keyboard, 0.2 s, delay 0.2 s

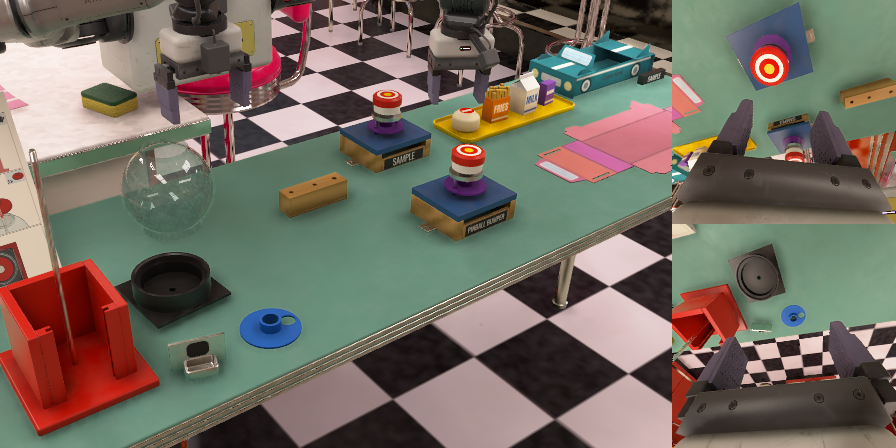R -169 428 1009, 0 100 0, 81 0 59, 94. L 208 507 1250, 0 100 0, -100 0 -10, 66. Camera 731, 1 52 85, 100 -2 0

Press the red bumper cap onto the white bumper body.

L> a1
